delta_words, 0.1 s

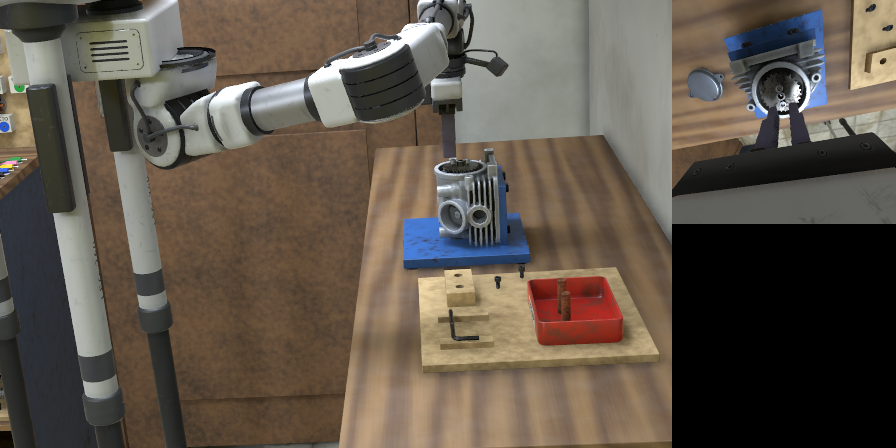R 145 486 1756, 0 100 0, -7 0 -100, 15. Base. Camera 657, -3 32 95, 100 8 0

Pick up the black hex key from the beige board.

R up 12 ccw 1 close 4
